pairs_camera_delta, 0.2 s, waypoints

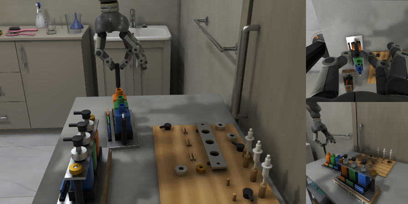R -126 -132 1094, 7 91 41, 100 -6 -4, 9, tips 0 -16 175, 30 94 176, 0 16 177, -30 94 176. Camera 537, 0 -91 -42

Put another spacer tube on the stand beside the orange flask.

position x=+0 y=+15 z=+7 grip=-9 thumb thumb_x=+0 thumb_y=+13 thumb_z=-5 index index_x=+0 index_y=+0 index_z=+0 middle middle_x=+0 middle_y=-20 middle_z=-9 ring ring_x=+0 ring_y=+0 ring_z=+0
